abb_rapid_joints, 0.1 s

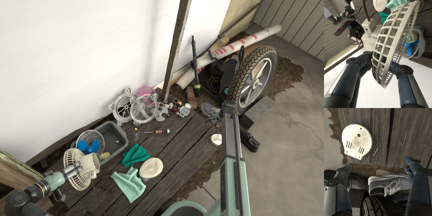R joints 56 80 250 0 -79 -64, 424 -715 162, 1 0 -100, 99 15 1, 126, tips 0 -72 146, 12 71 147, -12 71 147. L joints 13 97 158 56 -95 -119, 652 103 463, 18 -81 -56, 45 57 -68, 0, tips 0 8 144, 12 -5 146, -12 -6 146. Torso joints 19. Camera 250 83 1340, 36 -43 -82, -68 -72 8
T_ROB_R: MoveAbsJ [55.7,79.5,250.4,0.2,-79.1,-64.4], vmax, fine, tool0;
T_ROB_R: g_MoveTo 125.6;
T_ROB_R: Set_thumb [0.0,-72.0,145.8];
T_ROB_R: Set_index [11.5,70.6,146.9];
T_ROB_R: Set_middle [-11.5,70.9,146.9];
T_ROB_L: MoveAbsJ [13.1,97.2,158.0,56.1,-94.7,-118.7], vmax, fine, tool0;
T_ROB_L: g_MoveTo 0.0;
T_ROB_L: Set_thumb [0.0,8.0,144.2];
T_ROB_L: Set_index [11.5,-4.6,146.0];
T_ROB_L: Set_middle [-11.5,-6.0,146.2];
Set_torso [19.5];

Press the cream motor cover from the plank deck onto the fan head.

T_ROB_R: MoveAbsJ [56.1,79.2,235.7,0.2,-78.9,-66.9], vmax, fine, tool0;
T_ROB_R: g_MoveTo 103.7;
T_ROB_R: Set_thumb [0.0,-60.0,145.8];
T_ROB_R: Set_index [11.5,59.6,146.9];
T_ROB_R: Set_middle [-11.5,59.9,146.9];
T_ROB_L: MoveAbsJ [13.2,97.2,158.2,56.3,-94.8,-118.7], vmax, fine, tool0;
T_ROB_L: Set_thumb [0.0,-22.1,124.2];
T_ROB_L: Set_index [11.5,22.2,128.2];
T_ROB_L: Set_middle [-11.5,22.0,128.2];
